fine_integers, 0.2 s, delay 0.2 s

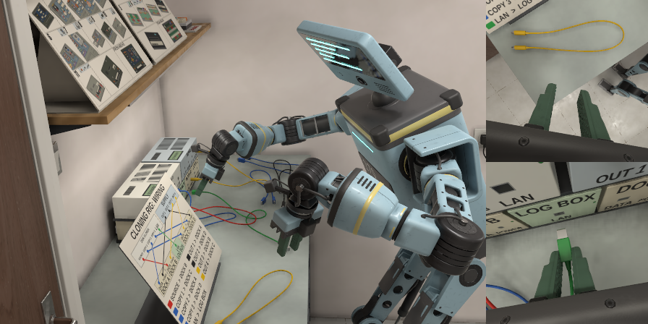R 615 -372 58, 48 -14 -87, -29 -96 0, 14. L 454 347 218, 16 -29 -94, -87 -49 0, 29. Base. Camera 698 1478 900, -12 -92 -37, -99 15 -5
61457,-37233,5766,29362,-4283,7813,1389,45357,34692,21842,25313,-14910,4379,2895,0,0,0

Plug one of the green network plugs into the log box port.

62285,-37472,4744,29363,-4284,7842,0,45051,37332,22378,26583,-13406,3942,2895,2,-1,0
